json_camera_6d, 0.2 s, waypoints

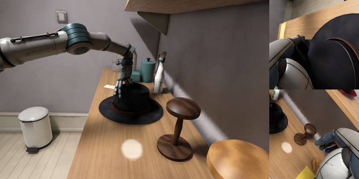R -212 -169 236, -7 91 40, 90 -11 42, 93, tips 15 -10 122, 21 103 119, 4 105 123, -13 105 119, -28 101 98. L -36 7 830, 34 89 29, 46 -43 77, 93, tips 17 17 119, 28 -140 92, 4 -136 110, -8 -26 68, -19 -29 65. Camera 1249, 8 -91 -40
{"right": {"position": [-0.212, -0.169, 0.236], "rotation": [-0.426, -0.392, 0.815, 0.902, -0.110, 0.418], "gripper": 0.093, "thumb": [0.015, -0.010, 0.122], "index": [0.021, 0.103, 0.119], "middle": [0.004, 0.105, 0.123], "ring": [-0.013, 0.105, 0.119], "little": [-0.028, 0.101, 0.098]}, "left": {"position": [-0.036, 0.007, 0.830], "rotation": [-0.818, 0.129, 0.561, 0.463, -0.431, 0.774], "gripper": 0.093, "thumb": [0.017, 0.017, 0.119], "index": [0.028, -0.140, 0.092], "middle": [0.004, -0.136, 0.110], "ring": [-0.008, -0.026, 0.068], "little": [-0.019, -0.029, 0.065]}}

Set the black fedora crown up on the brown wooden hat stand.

{"right": {"position": [-0.211, -0.169, 0.237], "rotation": [-0.425, -0.392, 0.816, 0.902, -0.109, 0.418], "gripper": 0.093, "thumb": [0.015, -0.010, 0.122], "index": [0.021, 0.103, 0.119], "middle": [0.004, 0.105, 0.123], "ring": [-0.013, 0.105, 0.119], "little": [-0.028, 0.101, 0.098]}, "left": {"position": [-0.035, 0.008, 0.832], "rotation": [-0.818, 0.133, 0.560, 0.456, -0.443, 0.772], "gripper": 0.093, "thumb": [0.008, -0.004, 0.122], "index": [0.027, -0.144, 0.087], "middle": [0.003, -0.116, 0.121], "ring": [-0.008, -0.026, 0.069], "little": [-0.017, -0.029, 0.065]}}
